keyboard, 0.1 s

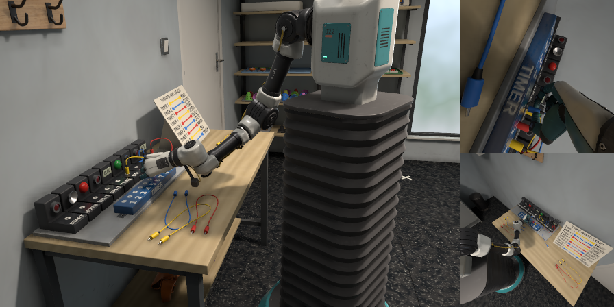R -322 516 1249, -58 42 70, -77 1 -64, 2, tips 18 33 107, 23 55 111, 7 45 63, -11 43 56, -22 42 51. Base. Camera 1307, -1 34 94, 100 3 0

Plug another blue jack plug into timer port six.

> x2
